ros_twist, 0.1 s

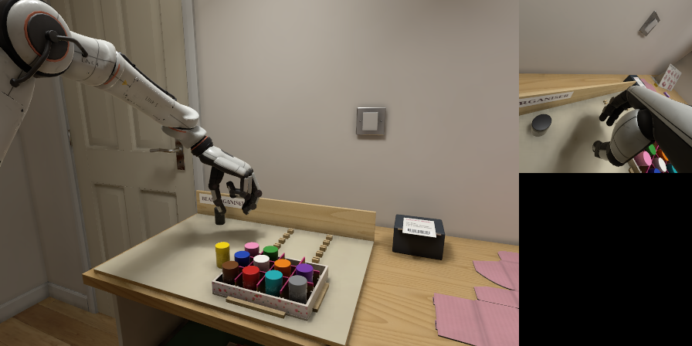R 735 -20 109, 0 0 -100, 58 -82 0, 47, tips 21 32 176, 34 100 178, 9 101 178, -14 57 94, -30 55 84. Base. Camera -26 -471 410, 88 42 -22, 43 -90 -2

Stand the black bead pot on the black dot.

twist: {linear: {x: 0.140, y: 0.177, z: 0.002}, angular: {x: 0.02, y: -0.01, z: -0.18}}
gripper: {position: 0.047}
thumb: {thumb_x: 0.000, thumb_y: 0.000, thumb_z: 0.000}
index: {index_x: 0.000, index_y: 0.000, index_z: 0.000}
middle: {middle_x: 0.000, middle_y: 0.000, middle_z: 0.000}
ring: {ring_x: 0.000, ring_y: 0.000, ring_z: 0.000}
little: {little_x: 0.000, little_y: 0.000, little_z: 0.000}
cmd_vel: {linear: {x: 0.000, y: 0.000}, angular: {z: 0.00}}
